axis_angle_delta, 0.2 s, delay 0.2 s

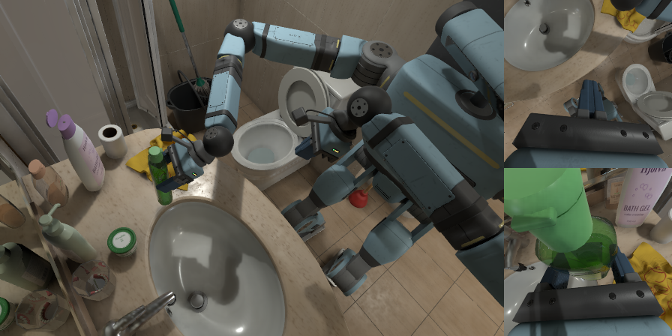R 738 -353 1085, 83 -22 -51, -26 -97 0, 65. L 475 -151 1240, 32 -27 -91, -64 -77 0, 0. Camera 869 43 1755, -43 -36 -83, -79 60 15

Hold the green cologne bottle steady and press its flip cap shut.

right position: 7.8 -3.8 -2.2; rotation: -0.02 -0.01 -1.00 17.2; gripper: 5.5
left position: -0.1 0.0 0.0; rotation: -0.02 0.40 -0.92 0.1
